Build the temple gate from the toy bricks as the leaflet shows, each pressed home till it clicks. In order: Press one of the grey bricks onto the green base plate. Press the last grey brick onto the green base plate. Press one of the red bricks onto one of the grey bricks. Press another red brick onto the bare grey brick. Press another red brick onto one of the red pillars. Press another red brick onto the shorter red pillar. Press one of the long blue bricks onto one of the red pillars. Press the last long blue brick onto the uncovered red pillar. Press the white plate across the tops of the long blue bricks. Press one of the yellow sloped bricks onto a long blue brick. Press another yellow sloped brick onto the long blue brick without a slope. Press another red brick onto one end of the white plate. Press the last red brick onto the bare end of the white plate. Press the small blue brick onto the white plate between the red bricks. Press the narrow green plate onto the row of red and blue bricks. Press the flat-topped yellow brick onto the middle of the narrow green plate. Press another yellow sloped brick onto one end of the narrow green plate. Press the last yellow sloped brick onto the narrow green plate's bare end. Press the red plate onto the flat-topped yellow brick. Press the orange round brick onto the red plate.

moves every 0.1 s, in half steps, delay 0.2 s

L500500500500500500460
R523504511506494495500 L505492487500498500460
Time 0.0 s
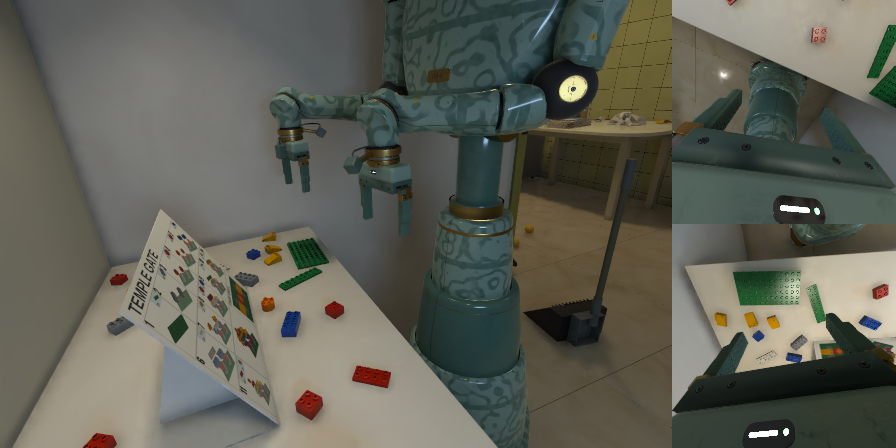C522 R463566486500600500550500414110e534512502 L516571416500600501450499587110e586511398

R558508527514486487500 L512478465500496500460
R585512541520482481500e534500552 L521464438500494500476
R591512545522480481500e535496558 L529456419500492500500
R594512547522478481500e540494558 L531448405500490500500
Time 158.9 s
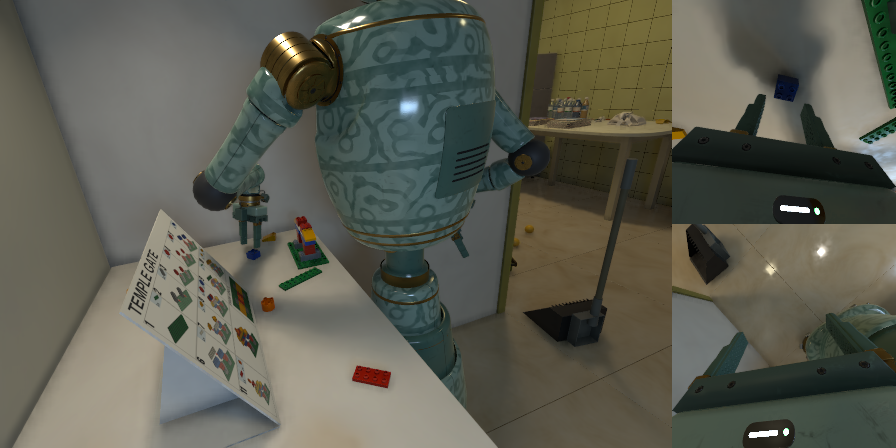C522 R592634508544589495482503402110e613553465 L420614497489598484582500443051e426551434

L501536502
L500530500
L500520500
L499510498
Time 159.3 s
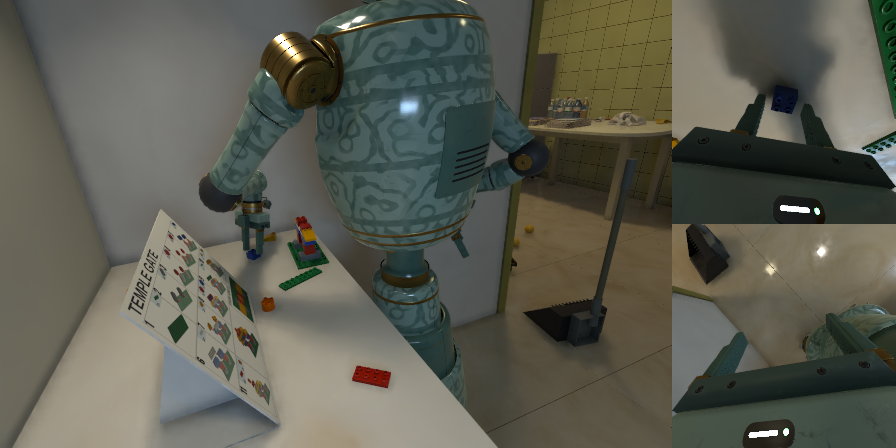C522 R592634508544589495482503402110e613553465 L421621498489598484582500443051e428552435

hold
hold
L500498500500500500460
L500498500500500500460
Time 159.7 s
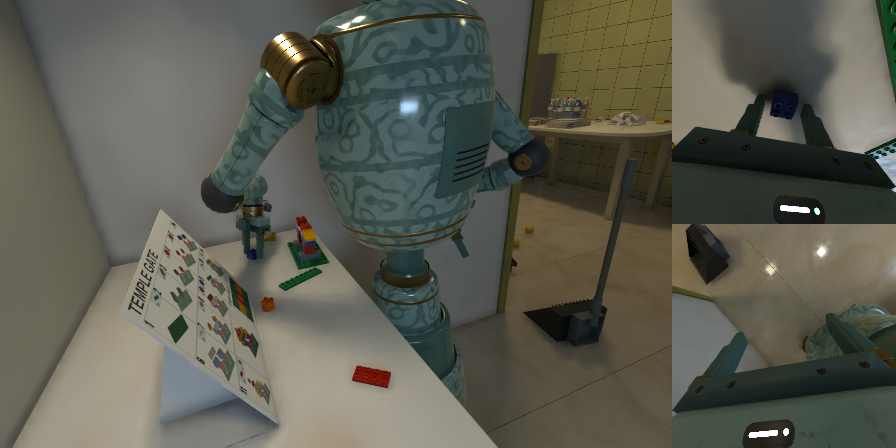C522 R592634508544589495482503402110e613553465 L420622498489598484582500443051e428553435

L500498500500500500460
L500500500500500500490
L500496500500500500490
L500474500500500500490
L502450504500498500500
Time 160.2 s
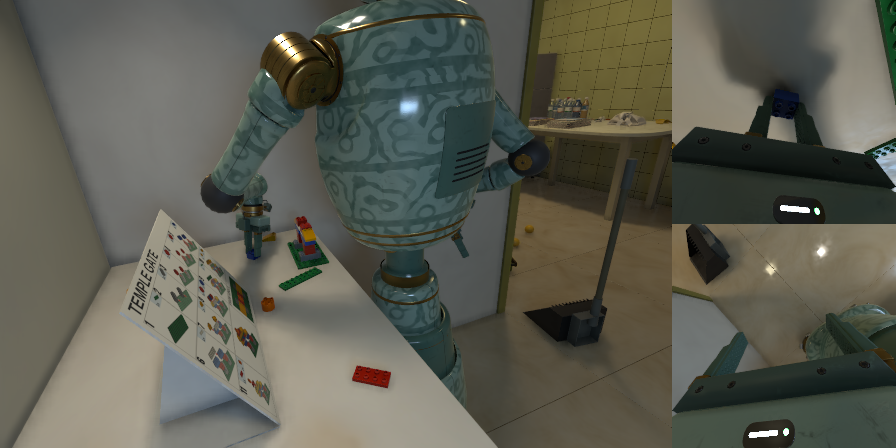C522 R592634508544589495482503402110e613553465 L420622498489598484582500443031e428553435

L517436525500488500500
L533434549500476500500
L545436556500468500500
L551440546499464498500
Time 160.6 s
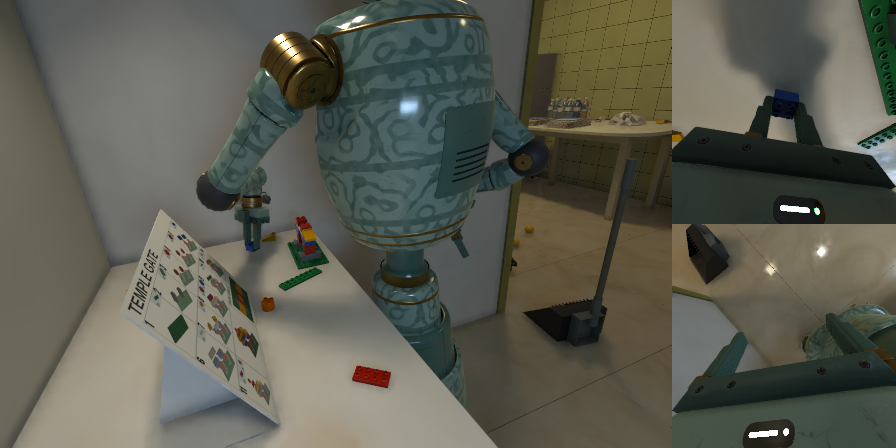C522 R592634508545589495482503402110e613553465 L423612501490598484585500447031e427550439

L556444528499462498500
L559446511500460500500
L559448498500460500500
L560450491499460498500
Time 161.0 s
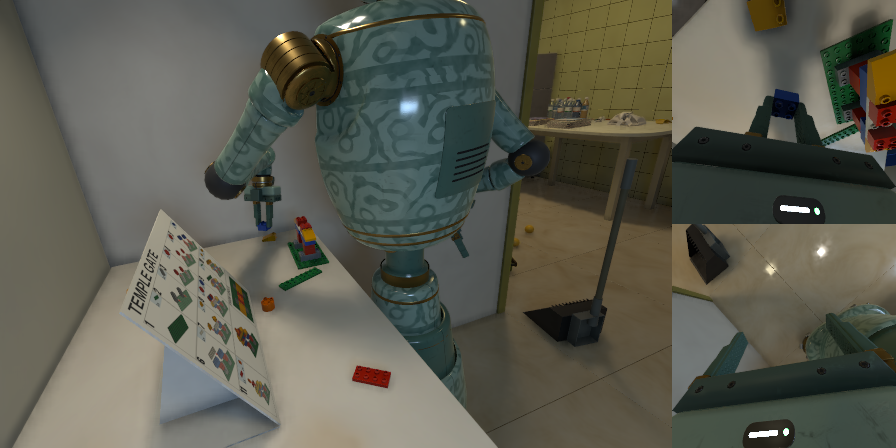C522 R592634508545589495482503402110e613553465 L432601509494598482595500467031e428547446

L562452485499460498500
L565456479499462498500
L571462472501462497500e482478500
L575472466499462498500e488486497
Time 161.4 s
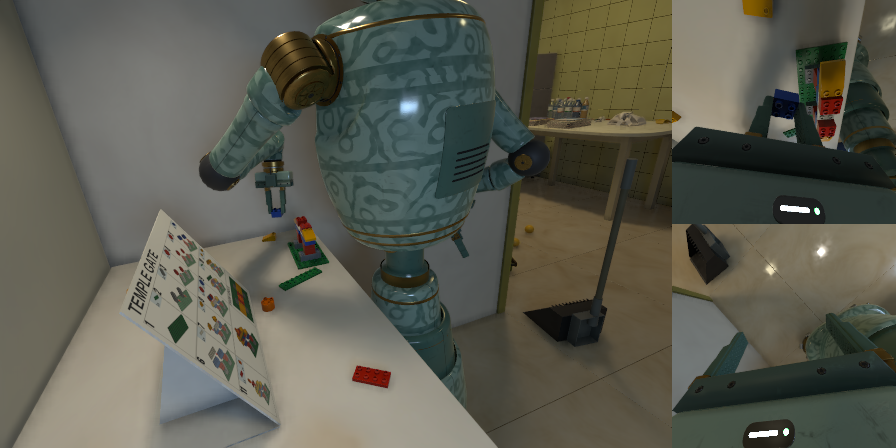C522 R592634508545589495482503402110e613553465 L446590507499598481600501498031e423541449

L572496460499464498500e496502493
L560518464499470498500e505516487
L539534474499482498500
L516538488499492498500
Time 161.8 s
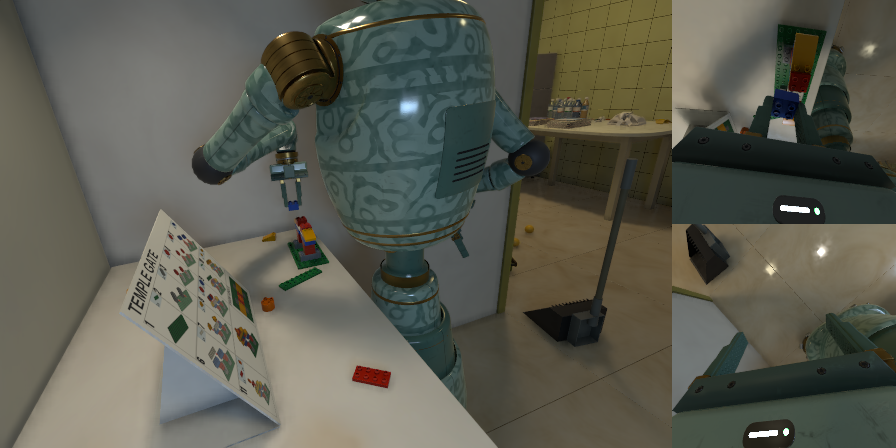C522 R592634508544589495482503402110e613553465 L460586500504598482597500524031e422541447

L503526496
hold
L500500500
hold
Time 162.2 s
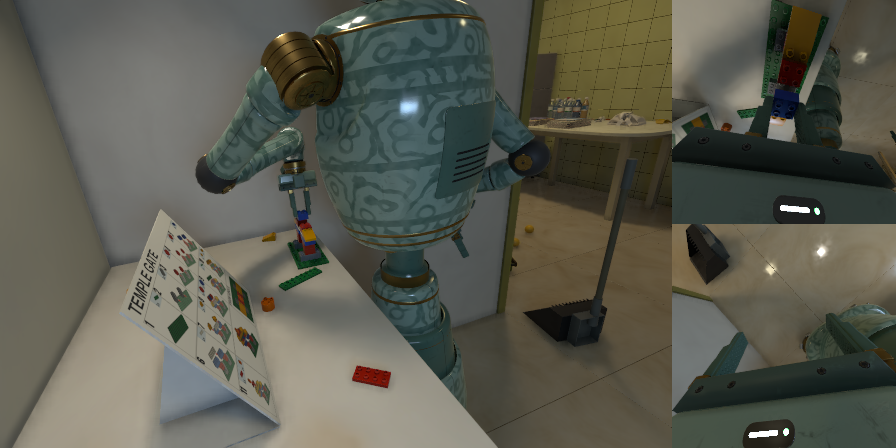C522 R592634508544589495482503402110e613553465 L464592498506598482596499529031e424544445

hold
L502508499501500502500
L502516499
L502516499501502502500
L500512500
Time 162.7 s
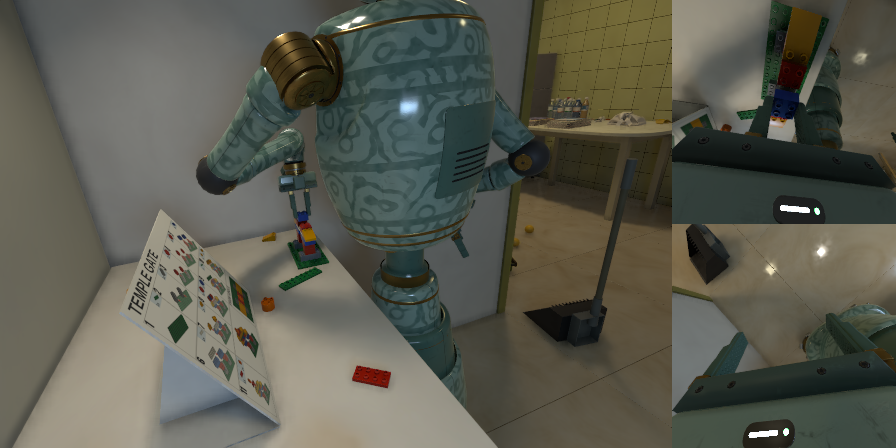C522 R592634508544589495482503402110e613553465 L464594498505598482596500529031e425545445

L500508500
L502506499
L502506499
L500508500
